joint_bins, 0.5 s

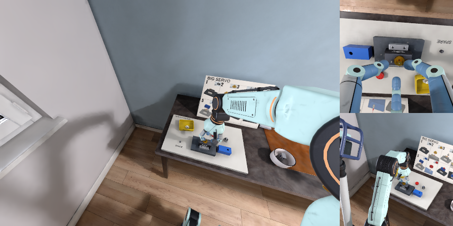R joints -25 19 101 -6 50 -46, 426 203 124, 0 0 -100, 28 96 1, 33, tips 0 -25 147, 21 12 146, -21 12 146. Torso joints 165. Base. Camera 50 246 664, 60 30 -74, 45 -89 0

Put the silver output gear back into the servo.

164 147 100 137 135 56 60 128 128 128 128 128 128 128 128 128 128 128 128 128
